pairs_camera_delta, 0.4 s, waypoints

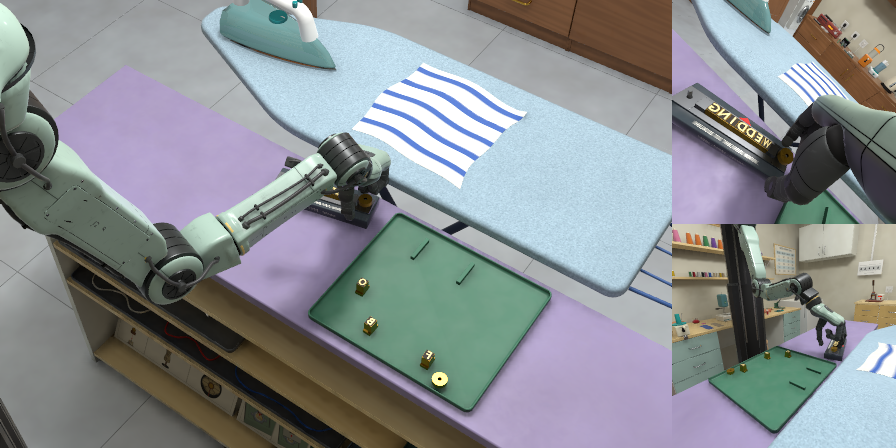R 40 -48 1805, 0 65 76, 38 -70 60, 34, tips 20 20 149, 20 92 150, 7 53 89, -13 49 80. Camera 1408, -1 -65 -76

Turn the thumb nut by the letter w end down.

position x=+14 y=+13 z=-1 rotation rx=+0.3 ry=+0.2 rz=-0.1 grip=-1 index index_x=+0 index_y=+0 index_z=+0 middle middle_x=+0 middle_y=+0 middle_z=+0 ring ring_x=+0 ring_y=+0 ring_z=-1
